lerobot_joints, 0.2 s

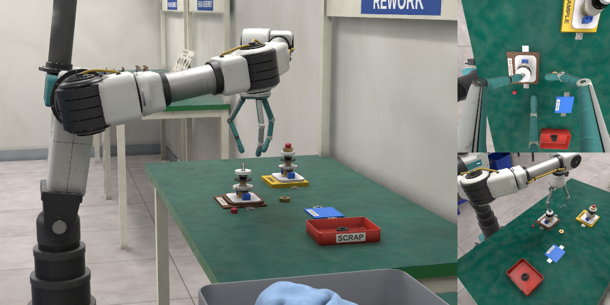R joints 107 -2 -88 66 -82 96 -81, 543 180 147, 0 0 -100, 86 -51 0, 57, tips 0 -35 199, 31 17 199, -30 17 199. Torso joints 249. Camera -47 -1779 533, 25 95 -19, 97 -26 0
{"j1.pos": 107.0, "j2.pos": -1.5, "j3.pos": -87.7, "j4.pos": 65.7, "j5.pos": -82.3, "j6.pos": 95.8, "j7.pos": -81.2, "grip.pos": 33, "thumb_x.pos": 0.0, "thumb_y.pos": -34.8, "thumb_z.pos": 199.1, "index_x.pos": 30.8, "index_y.pos": 17.3, "index_z.pos": 199.3, "middle_x.pos": -30.5, "middle_y.pos": 17.3, "middle_z.pos": 199.5, "t1.pos": 249.0}

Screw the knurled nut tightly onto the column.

{"j1.pos": 104.3, "j2.pos": -2.3, "j3.pos": -88.7, "j4.pos": 56.9, "j5.pos": -85.2, "j6.pos": 94.5, "j7.pos": -120.7, "grip.pos": 33, "thumb_x.pos": 0.0, "thumb_y.pos": -34.7, "thumb_z.pos": 199.1, "index_x.pos": 30.7, "index_y.pos": 17.9, "index_z.pos": 199.3, "middle_x.pos": -30.7, "middle_y.pos": 17.4, "middle_z.pos": 199.5, "t1.pos": 248.9}
